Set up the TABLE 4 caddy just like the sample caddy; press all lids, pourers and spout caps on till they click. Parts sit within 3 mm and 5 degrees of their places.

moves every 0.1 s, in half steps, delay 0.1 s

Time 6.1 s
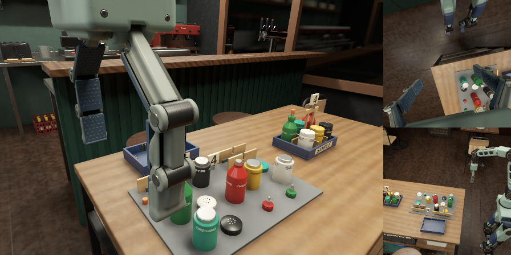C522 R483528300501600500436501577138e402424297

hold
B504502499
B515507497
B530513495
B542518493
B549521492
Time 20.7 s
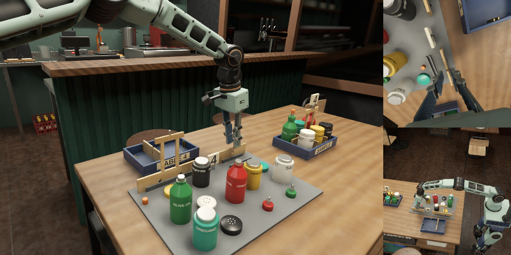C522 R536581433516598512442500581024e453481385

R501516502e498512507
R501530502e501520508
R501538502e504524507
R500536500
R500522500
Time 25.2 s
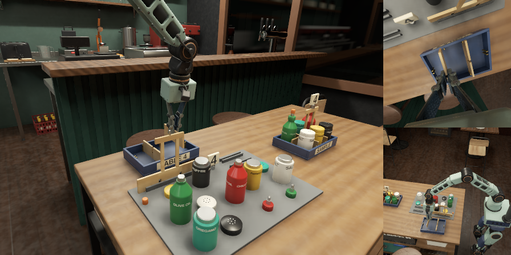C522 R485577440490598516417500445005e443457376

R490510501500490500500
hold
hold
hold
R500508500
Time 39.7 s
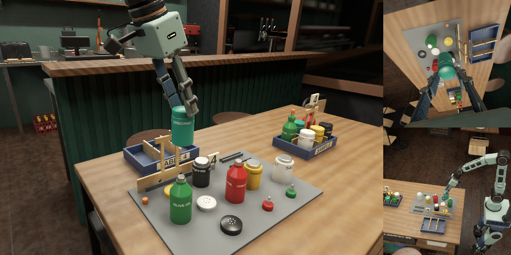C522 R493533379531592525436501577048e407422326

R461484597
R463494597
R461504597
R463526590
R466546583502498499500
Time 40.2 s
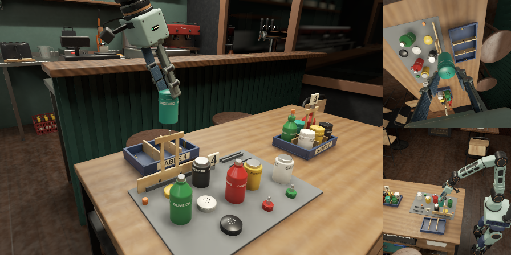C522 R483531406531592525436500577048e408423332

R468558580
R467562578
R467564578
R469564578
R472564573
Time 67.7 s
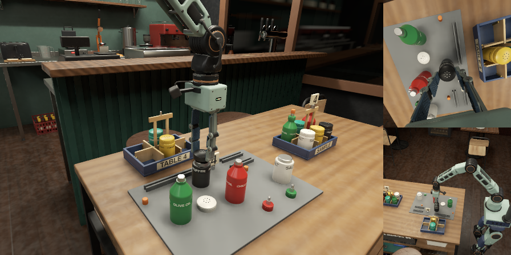C522 R508572396501600500436501577048e450448357

hold
R499512498
R499524498
R501528497
R502524499
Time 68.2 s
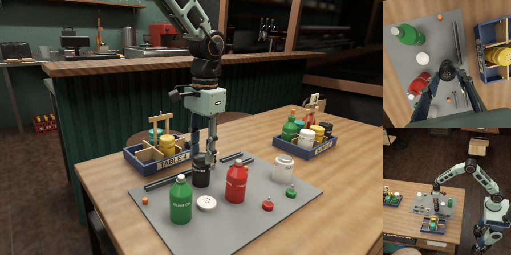C522 R508575396501600500436500577048e451449358

R500522500
R500528500
hold
R500524500499500503500
R500512500
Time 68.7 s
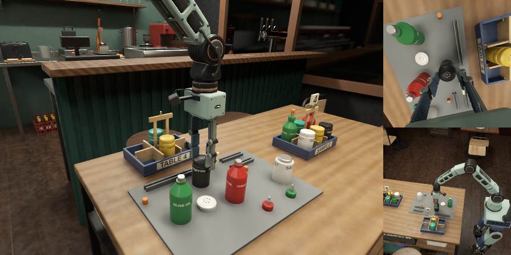C522 R508577396501600500436500577048e452450358

R500500500
R499482498
R499466498
R500460500
R501468502
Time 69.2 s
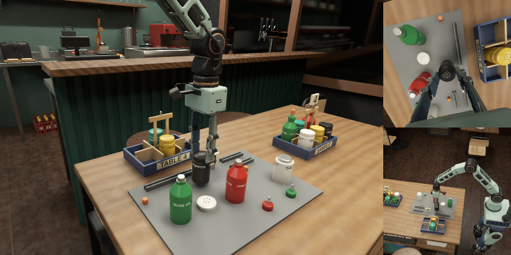C522 R508572396500600500436500577048e451449357

R501482502
hold
hold
hold
R496490512
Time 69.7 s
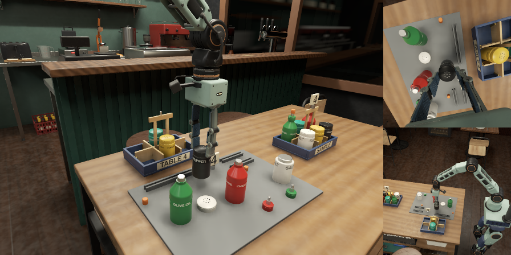C522 R508569396500600500436500577048e449447356

R490478527
R483470550
R479470570
R474474580
R472478585
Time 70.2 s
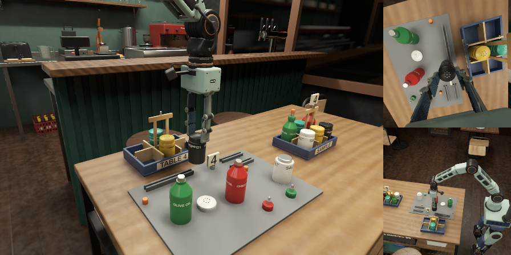C522 R504563408500600500436500577048e446447360

R471482590
R472488587
R473500585
R476508580
R480514559
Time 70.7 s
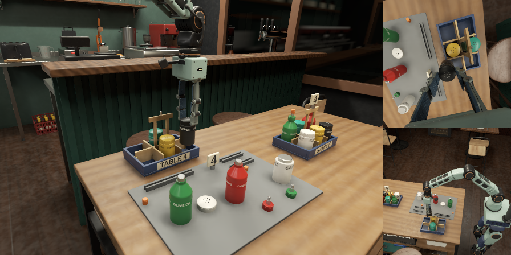C522 R497560432500600499436501577048e444453371

R487514536
R495508516
hold
R500500500
hold
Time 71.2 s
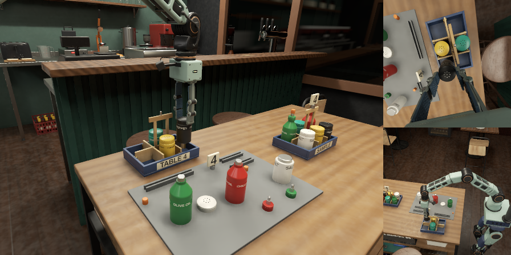C522 R494563439500600500436500577048e443458376

R500502500
R500518500
R500536500
R500546500499500498500
R500546500
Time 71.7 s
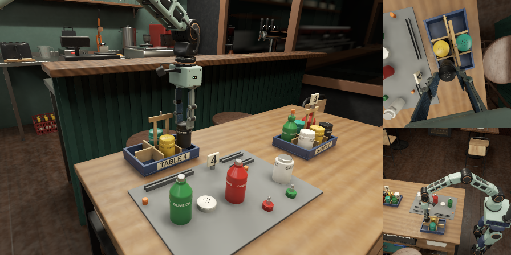C522 R494568439500600500436500577048e444459377

R500538500
R500526500
R500512500
R499504498500500500510
hold
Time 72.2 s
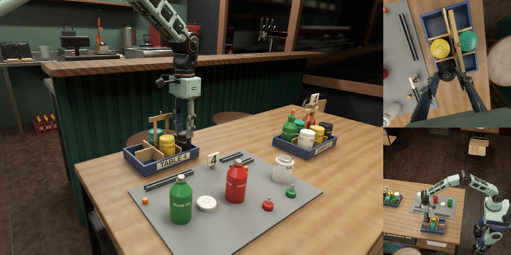C522 R494576439501600500436501577048e445463380

hold
R500502500
hold
hold
hold
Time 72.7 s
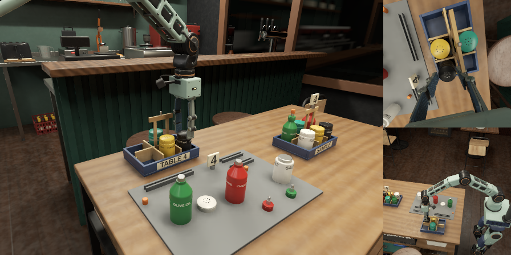C522 R494576439501600500436501577058e445463380

hold
R500500500
hold
hold
R500480500
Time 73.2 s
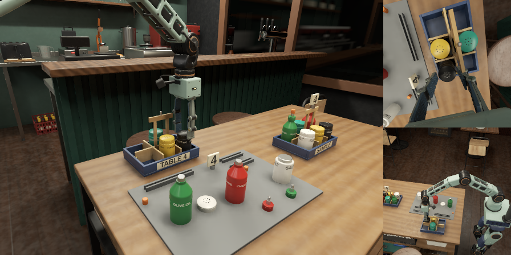C522 R494576439501600500436501577058e445463380

R500458500
R503434497
R506420494500502500483
R509416489502504499500
R515426480501506497500
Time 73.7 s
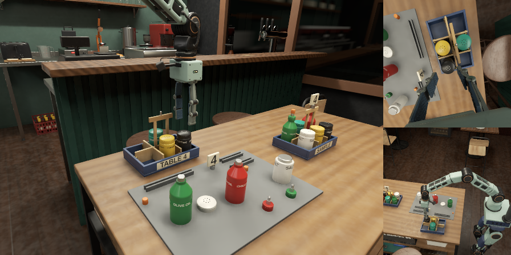C522 R495561438501600500437501578055e443457376

R530450463501510497500
R546476442503516495500
R560498427506522492500
R564508420506524492500
R567514417506524492500
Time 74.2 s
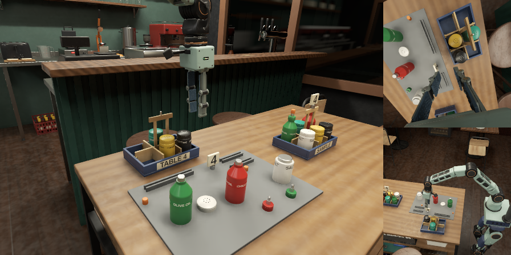C522 R505552427506600503447501585041e442449367

R567514417505524490500
R566514415503524491500
R565514417503524491500
R567514417503526491500
R566514419503524491500
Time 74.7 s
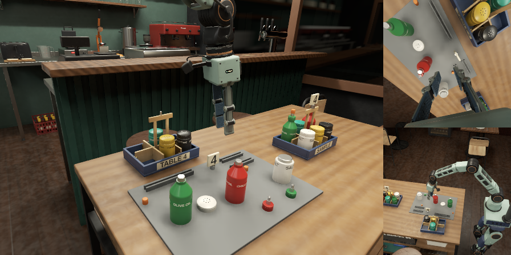C522 R525556401516599505470500595041e446446359

R565522417501524489500
R562534420501524489500
R554552434501520491500
R549568437501518491500
R543578446501516491500
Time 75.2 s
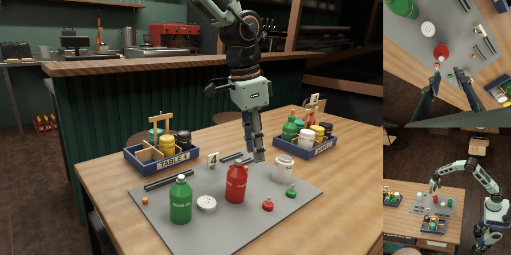C522 R541566381525597503490500600041e453449354

R539580451499514492500
R528564465498510494500
R516544480499506496500
R508522491
R501508497
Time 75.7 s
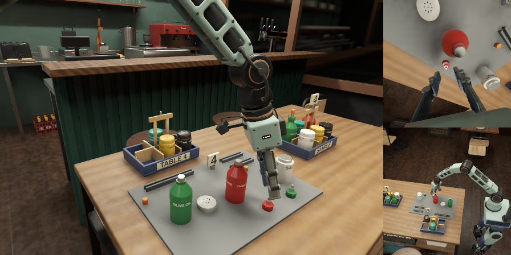C522 R549583371530595499500501600041e462459355

hold
hold
R500510500
R500524500
R501536502
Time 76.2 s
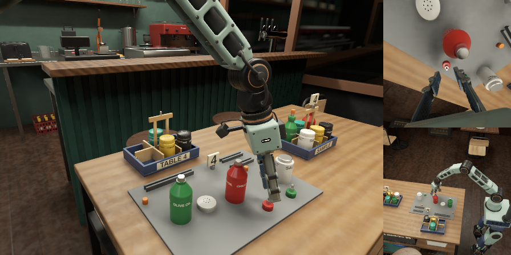C522 R549584370530595499500501600041e463460355

R501540502502500499500
R500534500
R497528499
R500514500
R500506500
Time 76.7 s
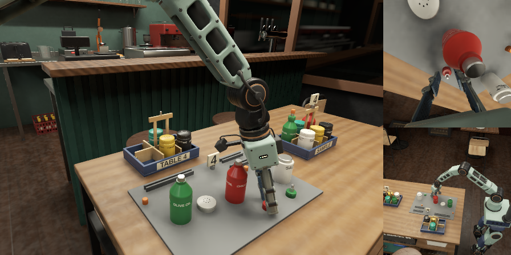C522 R549593371530595500500500600041e466465356

hold
R500500500500500500472
hold
hold
hold
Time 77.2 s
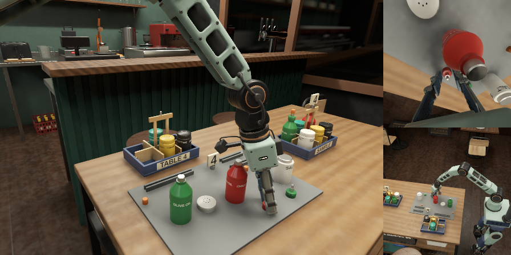C522 R549594371530595500500500600027e466466356

hold
hold
hold
hold
R496482501500502500500
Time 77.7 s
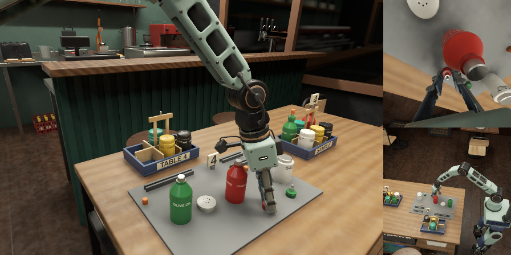C522 R549594371530595500500500600025e466466356

R493460504500504500500
R484434508500508500500
R477418512500512500500
R469408515498516501500
R466408518499518503500
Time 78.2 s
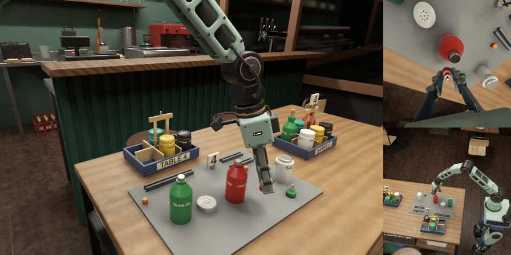C522 R545578373531595498508499600025e459457357

R462416519499520503500
R460428520498520501500
R458454520500522500500
R458486520500522500500
R466508518498518501500
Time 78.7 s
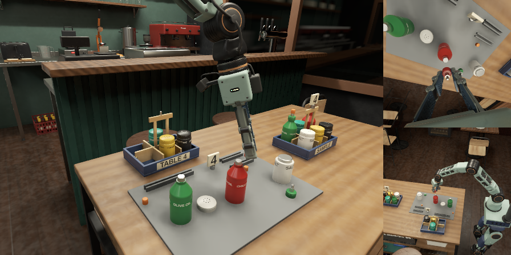C522 R534560378530595493526499596025e444446361

R473518513498514501500
R485516507
hold
hold
hold
